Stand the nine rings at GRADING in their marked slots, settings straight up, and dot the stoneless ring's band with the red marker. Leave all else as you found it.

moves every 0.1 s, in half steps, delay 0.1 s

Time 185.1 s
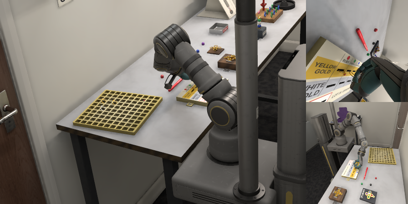C530 R516741695582557499480531593000t514531591i516544592m505537560e496658609

R498512500
R498512500
R500512500
hold
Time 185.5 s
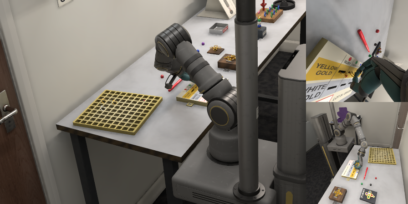C530 R516742695581558498479532592000t514531591i516544592m505537560e497659610

hold
hold
hold
Rt501501499i500499500
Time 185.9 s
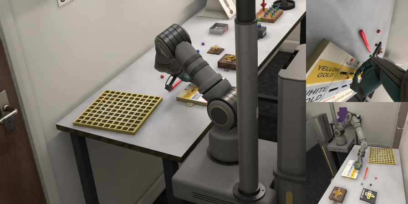C530 R516744695581558498479532592000t514531591i516544592m505537560e496659610

hold
Rt500499500i500501500
Ri500502500
Rt500497500i500503499
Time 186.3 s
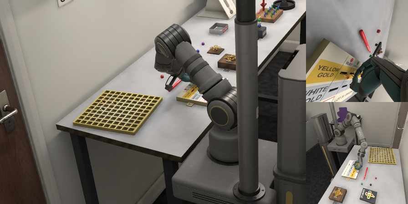C530 R516744695581558498479532592000t515531591i516544592m505537560e496659610

Rt500495500i499507500m500500501
Rt500497500m500500502
hold
Rm500500502
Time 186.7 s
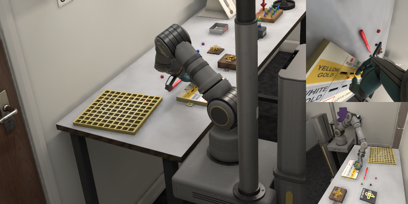C530 R516744695581558498479532592004t514527591i515550592m505537561e496659610

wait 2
R486488498500502504500t500498500i500502500
R469478494501502510500
R446470485503504524500
R424468475502502536500
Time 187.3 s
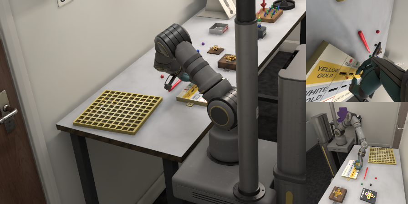C530 R515743694581559498479532593007t514525591i515553592m505537562e496659610

R400476472499496544500
R380486472496486547500
R366496478492478547500
R361500481490472548500
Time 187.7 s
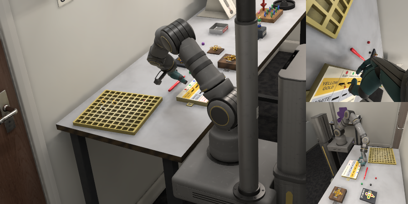C530 R501739691568574499473527592008t514525591i515554592m505537562e500653606

R357502483490470548500
R357502483490468548500
R357504483489468546500
R357506483489468546500
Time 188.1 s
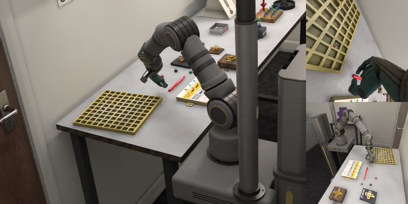C530 R477740687545589503451522584008t514525591i515554592m505537562e503652607

R355506486489468546500
R357506485490468548500
R359506487490468548500
R366506488489470546500
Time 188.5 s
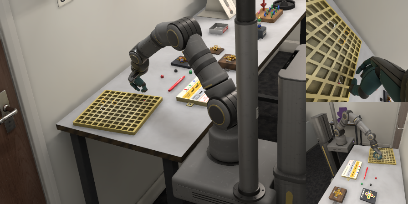C530 R458741685526596504436515575008t514525591i515554592m505537562e504653610

R382506490491474539500
R402504492492478533500
R435502496
hold
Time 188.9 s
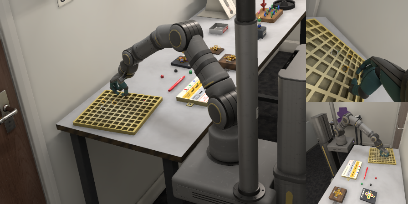C530 R438742683505600501424504564008t514525591i515554592m505537562e506659618

hold
R496502499
hold
hold
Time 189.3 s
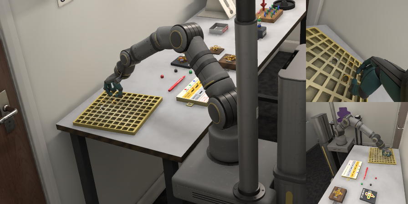C530 R433742683500600500422500562008t514525591i515554592m505537562e506661620

R500500500
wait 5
R498506496
R495514491
R493520489
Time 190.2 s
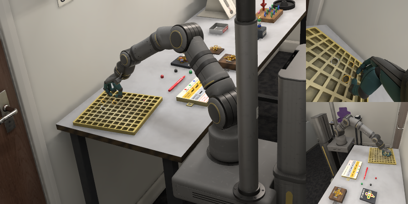C530 R433743683500600500421500562008t514525591i515554592m505537562e506661620

R493524489
R495522495
R498518496
hold
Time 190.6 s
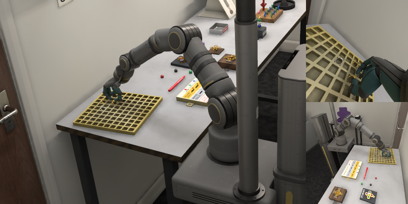C530 R432746681500600500421500562008t514525591i515554592m505537562e505662620

hold
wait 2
Rt500503500i500497500
Rt500505500i500495500
Ri500495500
